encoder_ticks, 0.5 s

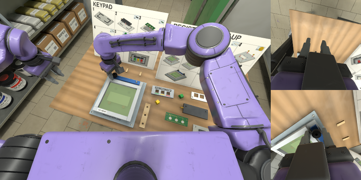R joints 106 -6 70 76 -43 -88 50, 454 118 944, 0 0 -100, 78 -63 0, 42. L joints 163 91 27 124 53 121 -115, 389 375 1012, 0 0 -100, 95 -30 0, 36. Torso joints 753. Base. Head 0 64. Camera 112 0 1447, 44 0 -90, 0 -100 0
3250,1983,2844,2914,1554,1052,2622,42,3897,3078,2355,3459,2651,3430,738,36,753,0,0,2048,2047,2777

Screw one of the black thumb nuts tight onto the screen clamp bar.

3127,2017,2980,2917,1445,916,1873,42,3897,3078,2355,3459,2651,3430,738,36,753,0,0,2048,2048,2776
